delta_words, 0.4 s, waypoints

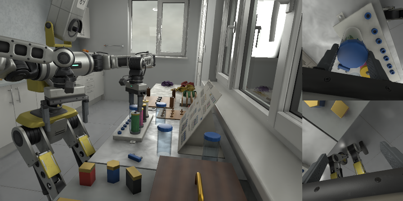R -263 238 628, 0 100 0, -72 0 -69, 110. L -66 270 941, 0 100 0, -62 0 79, 58. Base. Camera 420, 1 24 97, 100 -3 0

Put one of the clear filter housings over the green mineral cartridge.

R right 0 tipaway 0 L right 1 down 2 near 1 cw 50 tipright 1 close 10 B500500500
